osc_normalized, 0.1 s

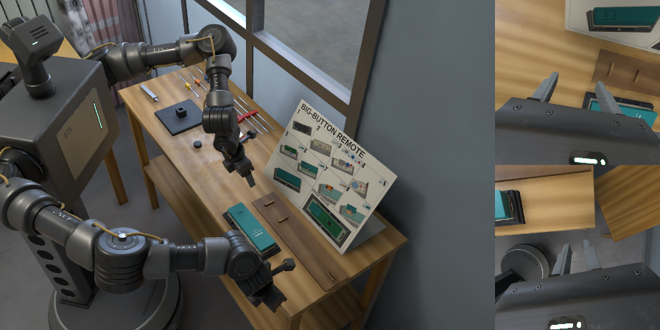R 709 -237 81, 20 28 -94, 81 -59 0, 24. L 548 170 88, 21 20 -96, 71 -70 1, 70. Base. Camera 766 -790 1133, -15 69 -71, 98 21 0

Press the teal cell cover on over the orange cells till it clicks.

[0.000, 0.000, 0.000, 0.000, 0.000, 0.000, 0.56, 0.001, 0.008, -0.002, 0.000, 0.000, 0.000, -0.28, 0.000, 0.000, 0.000]
